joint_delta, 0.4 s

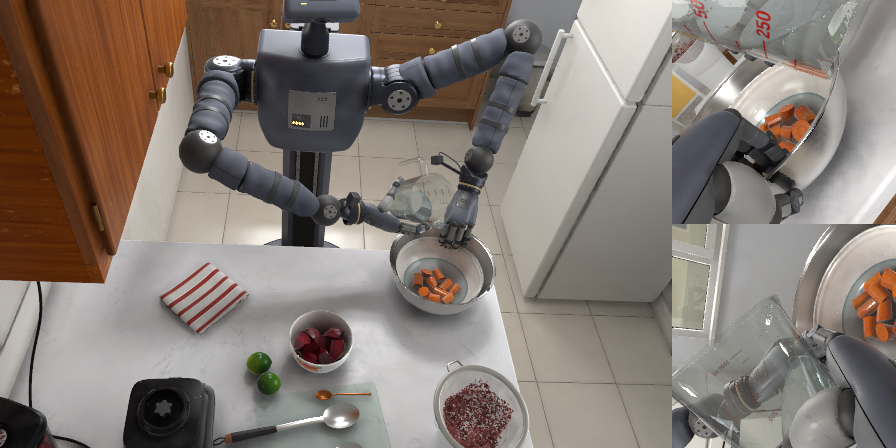R joints 98 6 -115 95 -128 -19 -21, 380 253 223, -66 74 15, 60 63 -49, 96, tips 14 -8 124, 20 122 113, 3 113 122, -13 111 118, -28 111 98. L joints 4 123 -43 134 129 8 -32, 382 361 85, 17 -7 -98, -91 37 -18, 11, tips 15 -34 124, 21 -59 126, 4 -60 125, -12 -60 122, -27 -57 109. Torso joints 733. Camera 1410 -29 1235, -68 7 -73, 2 100 8

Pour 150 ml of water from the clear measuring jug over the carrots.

R500500501501500500500499t503522504i500491504m501485502r500500500l500500500 L497502503500503497501489t500489497i500507498m500503499r500501500l500500500
